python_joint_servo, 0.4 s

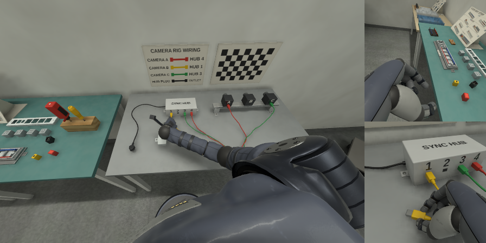R joints 20 14 -42 84 -21 -72 119, 592 -147 16, 47 25 -85, 46 -89 0, 2, tips 15 35 124, 17 61 125, 7 44 70, -10 40 62, -21 39 56. L joints 2 116 -50 128 -6 -46 -167, 429 520 254, 70 -19 -68, -26 -97 0, 16, tips 15 -25 124, 15 -69 126, 6 -43 74, -10 -41 66, -21 -39 60. Torso joints 840. Base. Head -27 53. Camera 116 -34 693, 53 -28 -80, -46 -89 0
right.servo_j([0.344, 0.250, -0.733, 1.467, -0.370, -1.262, 2.080])
right.gripper.move(0.002)
right.move_thumb(0.015, 0.035, 0.124)
right.move_index(0.017, 0.061, 0.125)
right.move_middle(0.007, 0.044, 0.070)
right.move_ring(-0.010, 0.040, 0.062)
right.move_little(-0.021, 0.039, 0.056)
left.servo_j([0.044, 2.026, -0.868, 2.229, -0.102, -0.796, -2.911])
left.gripper.move(0.016)
left.move_thumb(0.015, -0.025, 0.124)
left.move_index(0.015, -0.069, 0.126)
left.move_middle(0.006, -0.043, 0.074)
left.move_ring(-0.010, -0.041, 0.066)
left.move_little(-0.021, -0.039, 0.060)
torso.move(0.840)
base.move(0.000, 0.000, 0.000)
head.move(-0.476, 0.927)

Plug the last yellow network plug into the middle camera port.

right.servo_j([0.342, 0.253, -0.731, 1.475, -0.368, -1.266, 2.076])
right.gripper.move(0.000)
right.move_thumb(0.017, 0.051, 0.118)
right.move_index(0.019, 0.044, 0.119)
right.move_middle(0.007, 0.044, 0.065)
right.move_ring(-0.010, 0.041, 0.057)
right.move_little(-0.021, 0.040, 0.052)
left.move_index(0.015, -0.068, 0.126)
left.move_ring(-0.010, -0.041, 0.065)
left.move_little(-0.021, -0.039, 0.059)
head.move(-0.474, 0.927)
